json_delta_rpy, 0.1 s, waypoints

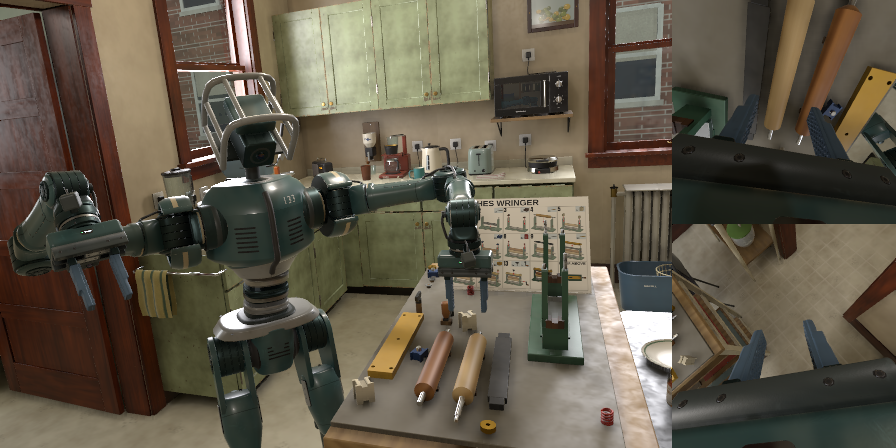R 531 -386 388, 62 17 -76, 26 -97 0, 45. L 499 315 181, 0 1 -100, -71 -70 -1, 59. Base. Camera 1409 -360 655, -90 38 -23, 41 91 -10

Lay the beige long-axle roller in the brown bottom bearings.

{"right": {"position": {"x": 0.1, "y": 0.3, "z": 0.7}, "rotation": {"roll": -0.2, "pitch": 0.0, "yaw": 0.4}}, "left": {"position": {"x": -1.0, "y": 0.2, "z": -43.0}, "rotation": {"roll": 0.0, "pitch": -0.1, "yaw": 0.0}}, "base": {"forward": 0.5, "left": 0.2, "turn_left": 0.0}}
